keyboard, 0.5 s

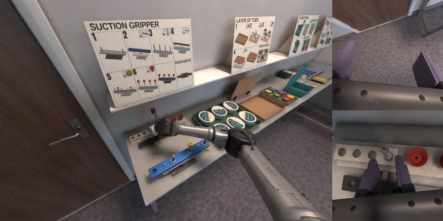R -87 553 454, -50 68 54, 73 0 68, 26. L -471 270 -147, -21 79 58, 97 22 6, 94. Base. Head -24 42. Camera 640, 0 67 75, 100 0 0

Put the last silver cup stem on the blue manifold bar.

R> a28 f30 w29 x26
